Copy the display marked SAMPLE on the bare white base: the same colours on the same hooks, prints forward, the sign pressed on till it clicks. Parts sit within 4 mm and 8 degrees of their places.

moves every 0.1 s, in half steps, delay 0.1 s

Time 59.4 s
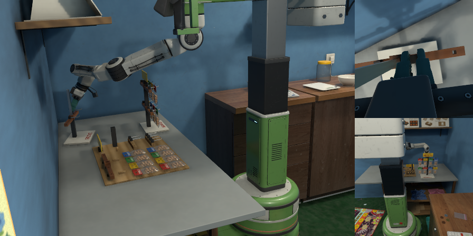C517 R341627721449586497496501600013e424564660

R500516500
R501522497500502500500
R500518500
R502512499
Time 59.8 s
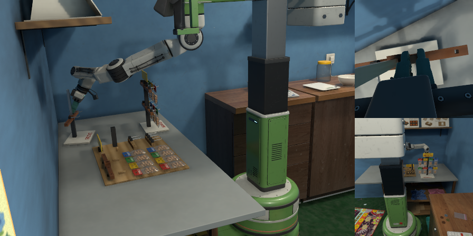C517 R341630721449586497497501600013e425566660

R500504500
hold
hold
R500498500500500500510
R500498500500500500507
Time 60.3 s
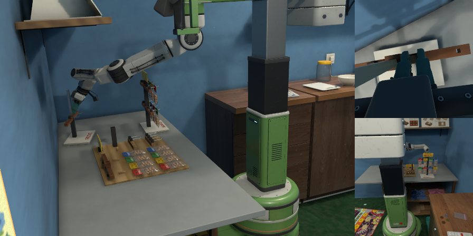C517 R341632721449586497497501600013e425567660

hold
hold
hold
hold
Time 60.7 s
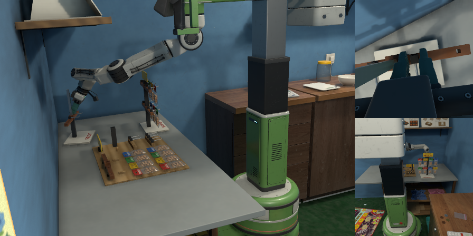C517 R341632721449586498497501600023e425567660

R506490500
R517470500
R540462492500498500500
R565470480500496500500e505504438
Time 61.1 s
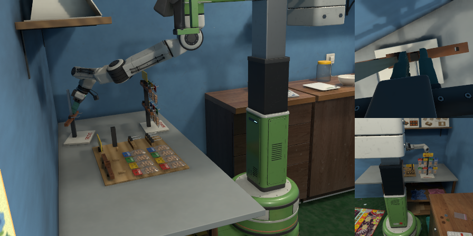C517 R343629721449586498497501600020e425566658

R589482469500494500500e511512426
R602488463500492500500e519518423
R608492459497490499500
R609492456499490496500
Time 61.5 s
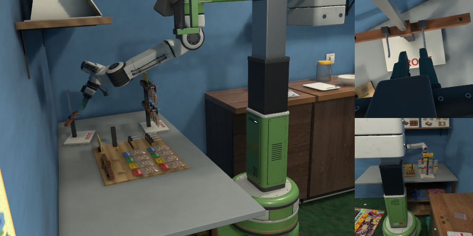C517 R360624715448585496493501600020e428569643

R608498452499492492500
R604508443500492483500e530520441
R597520435498492473500e531518444
R583530432498492464500e534522450
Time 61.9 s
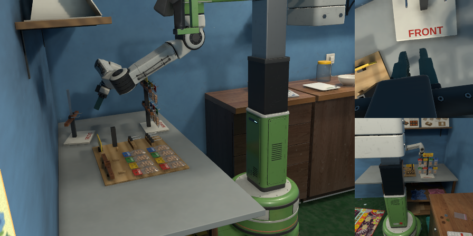C517 R383624704453588492487502599020e434574629

R579540434500492468500e541528451
R585544438499490481500e550534448
R592546444497490499500e558536446
R593546454497490514500e564538450
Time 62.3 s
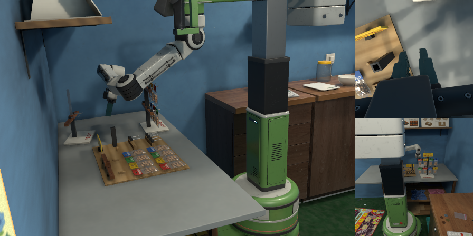C517 R400631690471595490481505598020e443579618

R594544460496488523500e563534458
R595542464494488528500e559530463
R594540466495490530500e553524470
R588540467496490527500e545520478
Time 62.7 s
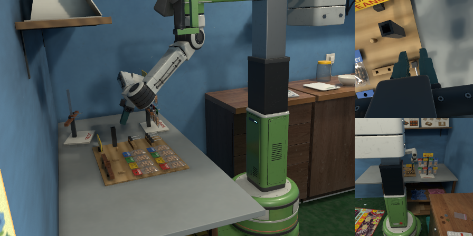C517 R421641681458589484473504596020e457587608

R564540472497492520500
R529540480498494512500
R504530488498498505500
R498514494
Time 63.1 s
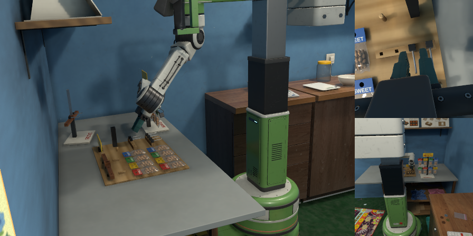C517 R434650675445581480467501594020e464590604

R499504498500500500500
R500500500
hold
R495506498500500500504
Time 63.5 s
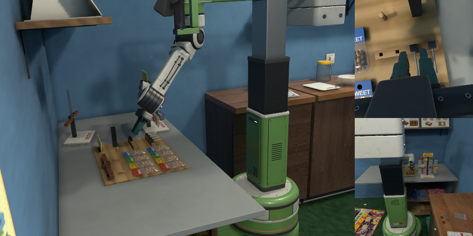C517 R433652675444581480467501594020e465590604

R484522493500498500500
R478532489
R479532491
R484522493
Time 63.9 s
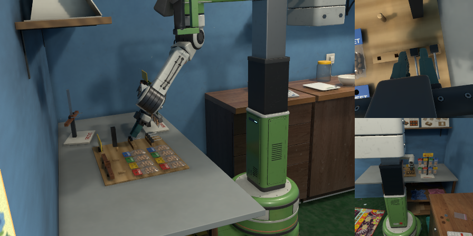C517 R431656673445581479466501594024e465591603

R492510497
hold
hold
hold
hold
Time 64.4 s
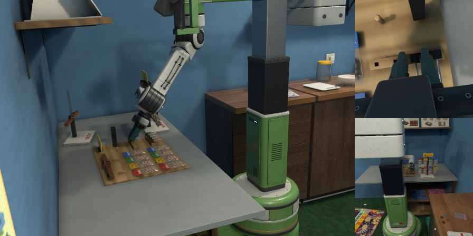C517 R429659672445581479466501594024e466591603

R501500502500500500484
hold
R500498500
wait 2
R500500500
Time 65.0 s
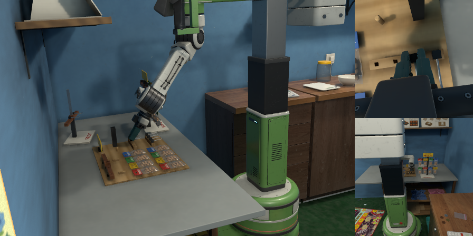C517 R429659672445581479466501594013e466591603

R500488500e493492499
R500466500e490488496
R487442505501502502500e484482493
R468424511500506506500e475476497
